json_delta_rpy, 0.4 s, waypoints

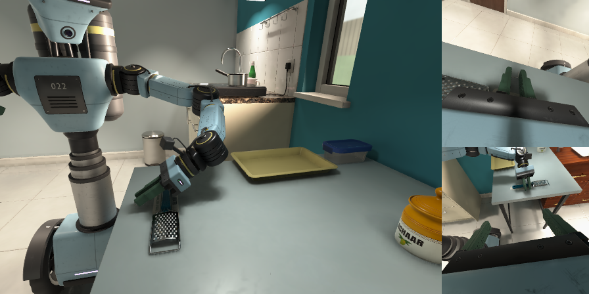R 412 -40 229, 4 85 -53, 99 2 10, 110. L 509 294 29, 9 -85 -53, -100 -9 -2, 17. Camera 1000 380 328, -92 21 -34, 21 98 2

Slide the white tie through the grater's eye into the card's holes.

{"right": {"position": {"x": 0.1, "y": 0.0, "z": -0.1}}, "left": {"position": {"x": -23.5, "y": -2.1, "z": 21.2}, "rotation": {"roll": 23.5, "pitch": 0.5, "yaw": -0.4}, "grip": 0.13}}
